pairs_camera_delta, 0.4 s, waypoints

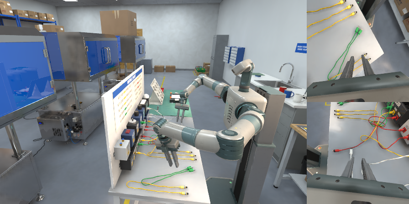R 245 180 1571, -21 95 -21, -92 -12 37, 30. L 119 359 962, 30 89 34, 82 -7 -57, 30. Base. Camera 1623, 0 -94 -35

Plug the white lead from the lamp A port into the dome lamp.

R: position x=+20 y=+31 z=-42 rotation rx=-2.5 ry=-7.1 rz=-1.2 | L: position x=+17 y=+47 z=-16 rotation rx=+15.4 ry=+39.3 rz=+0.9 | base forward=+0 left=+0 turn_left=+0.0
